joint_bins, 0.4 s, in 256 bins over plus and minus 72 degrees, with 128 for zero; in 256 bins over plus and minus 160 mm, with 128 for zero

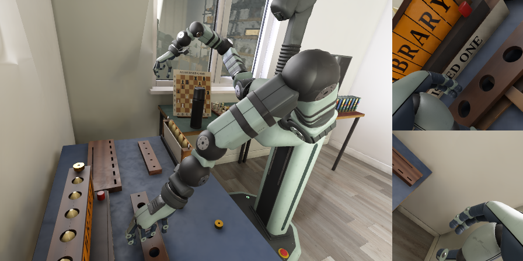R joints 168 55 39 103 70 -19 -50, 473 -349 291, 0 0 -100, 100 1 0, 33, tips 13 16 105, 20 62 106, 6 62 105, -8 33 56. L joints 134 32 10 105 20 12 -18, 553 326 24, 0 0 -100, -98 -20 0, 61, tips 12 -2 105, 20 -76 105, 5 -75 106, -8 -34 55. Torso joints 505. Base. Camera 562 669 463, -25 -88 -41, -97 23 10

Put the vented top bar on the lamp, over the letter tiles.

128 128 128 128 128 128 128 105 128 128 128 128 128 128 128 128 128 128 128 128 128 128 128 128 128 128 128 148 128 124 128 128 134 128 128 134 128 128 128 128 128 128 128 128
